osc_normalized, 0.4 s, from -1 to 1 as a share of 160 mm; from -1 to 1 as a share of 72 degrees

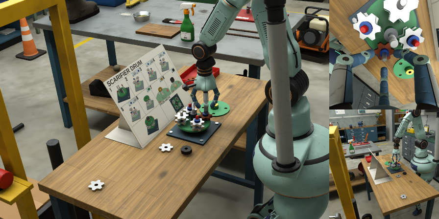R 301 -28 104, 0 0 -100, 48 -88 0, 46, tips 0 -31 147, 27 15 147, -27 15 147. Base. Camera -364 1314 975, 47 -73 -50, -86 -51 -7

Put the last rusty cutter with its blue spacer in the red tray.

[0.002, -0.001, -0.190, 0.000, 0.000, 0.000, 0.36, 0.000, 0.000, 0.000, 0.000, 0.000, 0.000, 0.000, 0.000, 0.000, 0.000, 0.000, 0.000]
